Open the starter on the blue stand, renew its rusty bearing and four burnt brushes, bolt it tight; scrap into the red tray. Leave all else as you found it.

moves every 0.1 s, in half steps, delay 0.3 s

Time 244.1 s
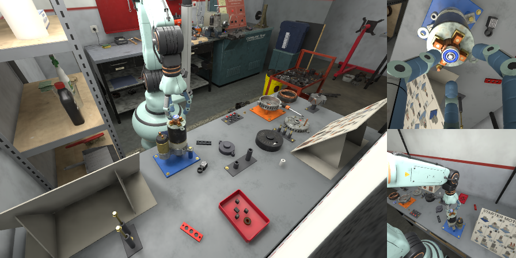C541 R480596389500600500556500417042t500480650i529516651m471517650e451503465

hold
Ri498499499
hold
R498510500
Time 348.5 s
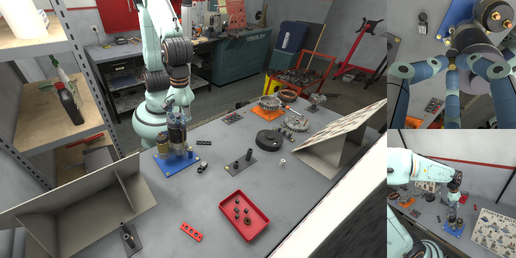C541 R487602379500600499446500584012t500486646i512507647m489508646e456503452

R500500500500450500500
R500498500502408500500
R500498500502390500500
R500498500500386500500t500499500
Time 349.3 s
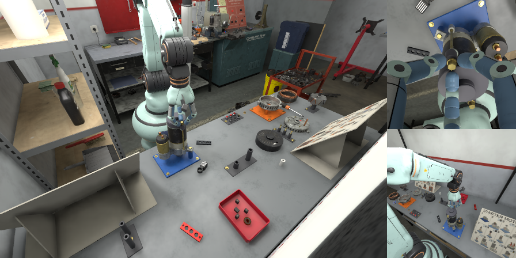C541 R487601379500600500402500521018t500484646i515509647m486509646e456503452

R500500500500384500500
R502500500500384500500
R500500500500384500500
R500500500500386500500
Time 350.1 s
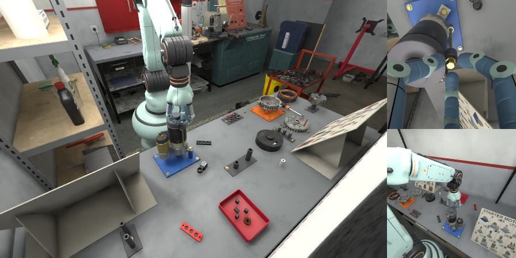C541 R487601379500600500497500400019t500483646i515509647m485509647e456503453

R500500500502386500500
R500500500502384500500
R500500500500386500500
R500500500500386500500
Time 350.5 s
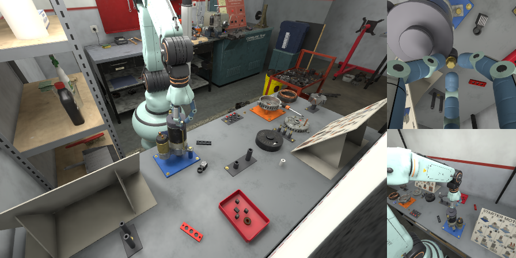C541 R487601379500600499575500433019t500483646i515509647m485509647e456503453

R500502500500384500500
R500502500500386500500
R500502500500386500500
R500502500500394500500
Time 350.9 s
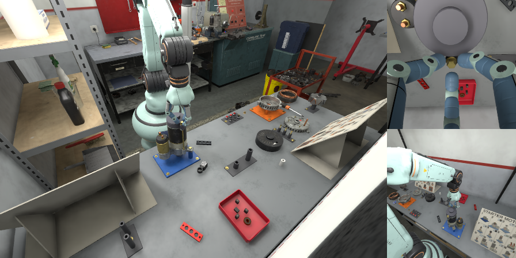C541 R487601379500600500599500515019t500483646i515509647m485509647e456503452

R500502500500434500500
R498502500500476500500
Ri504499501
Ri505500501
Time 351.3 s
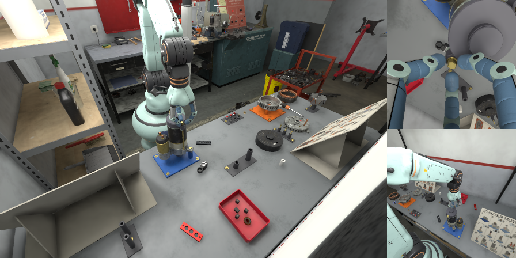C541 R487601379500600500555500584017t500483646i512510646m485509647e456503452

Rt500504500i499497501m504497500
Ri498498501
Rt500504500i498498501m504497500
Rt500505500i502500500m505497500
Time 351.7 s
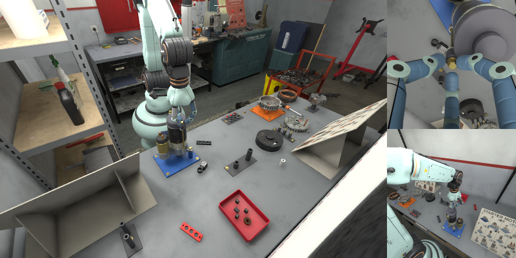C541 R487601379500600500545500589017t500483646i512508646m485509647e456503452

Rm505497500
Rt500505500m501500500
Rt500502498i495497498m504497497
Rt500505497i490494496m508495495
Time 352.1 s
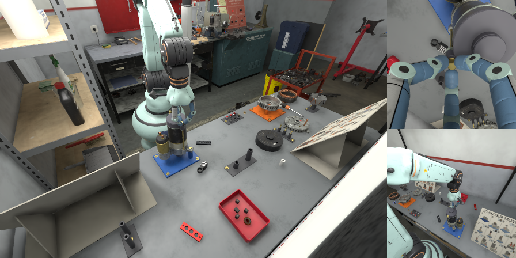C541 R487601379500600500545500589009t500488647i511507646m489506647e456503452

R500502502498508500500t500507495i487492493m512492492
R500500500498548500500i489493494m511493493
R500500500500592500500t500505497i492496496m508496495
R500500500500612500500
R500500500500616500500t500506497i491496496m509495495
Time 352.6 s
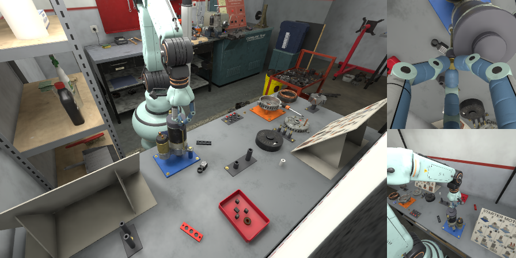C541 R487602379500600500548500588006t500489646i510506646m491506647e456503452

R500500500500614500500t500507497i490495495
R500500498500616500500t500508496i489495494m510494494
R500500498500614500500
R500500500500616498500
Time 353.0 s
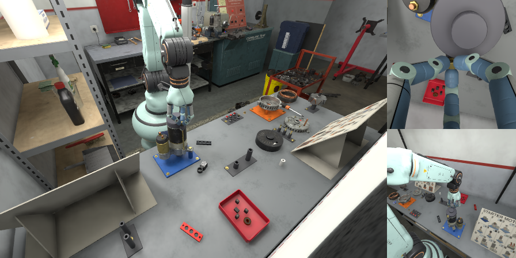C541 R487602379500600500595500530006t500489646i510506646m491506646e456503452

R500500500500616498500
R500500498500616500500
R502500499500614500500
R502500499500614500500
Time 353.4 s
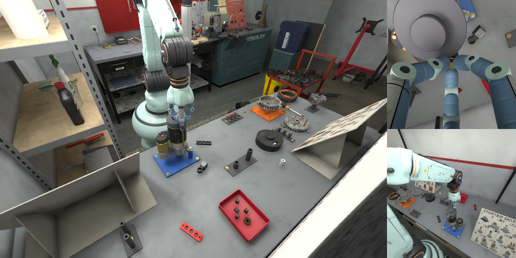C541 R487602379500600500584500446006t500489646i510505646m491505646e456503452

R500500498500614500500
R500500498498616500500
R500500498498616500500
R500500498500614500500
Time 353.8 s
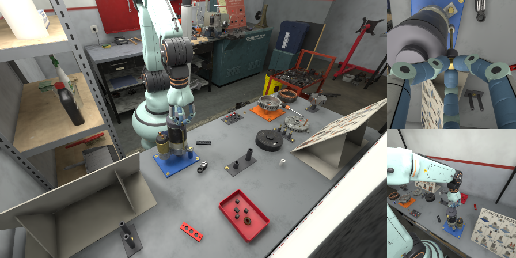C541 R487602379500600500513500401006t500489646i510505646m491505646e456503452

R500500498500616500500
R502500499500614500500
R500500498500616500500i490496495
R500502498498616500500
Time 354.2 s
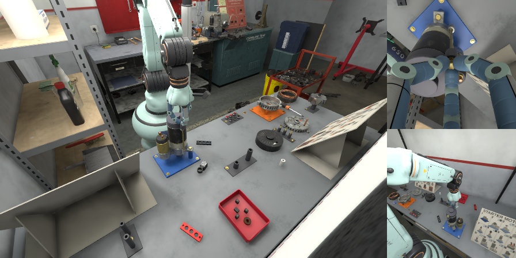C541 R487602379500600500432500427006t500489646i510505646m491505646e456503452

R500502498498616500500
R500500498500616500500
R500500498500616500500
R500502498500606500500
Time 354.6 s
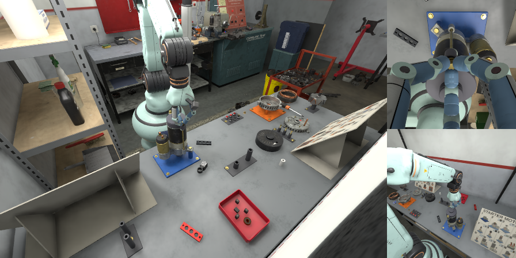C541 R487602379500600500400500505006t500489646i509506646m491506646e456503452

R500500498500566500500
R500500498500526500500
Rt500506497i492496496m508494495
Rt500507496i491495495m510493494
